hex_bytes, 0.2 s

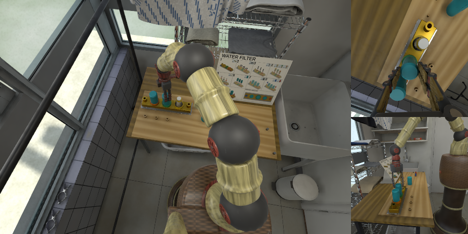R -59 923 608, 0 100 0, 35 0 -94, 51. Base. Camera 1069, 0 90 44, 100 0 0

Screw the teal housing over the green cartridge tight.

7FF8048057FE7FDD05A77800800800
